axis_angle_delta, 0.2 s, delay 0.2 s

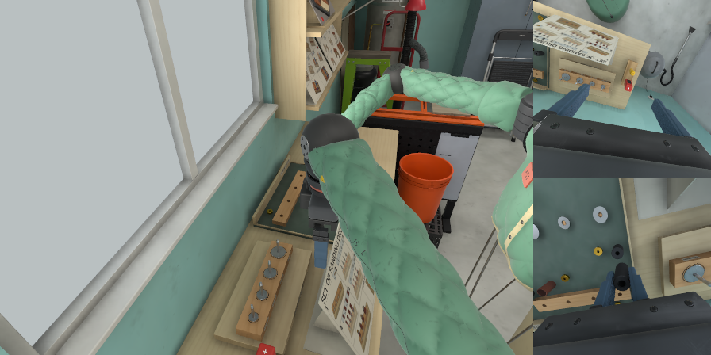R 714 -245 178, 0 0 -100, 6 100 0, 24. L 620 317 584, 0 0 -100, 0 100 0, 110. Base. Camera 581 770 1058, 25 -77 -59, -96 -26 -6

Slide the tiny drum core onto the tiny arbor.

right position: 2.6 9.8 2.1; rotation: 0.92 -0.39 0.03 0.2; gripper: 1.6
left position: 0.0 0.1 0.0
base: 0.0 0.0 0.0
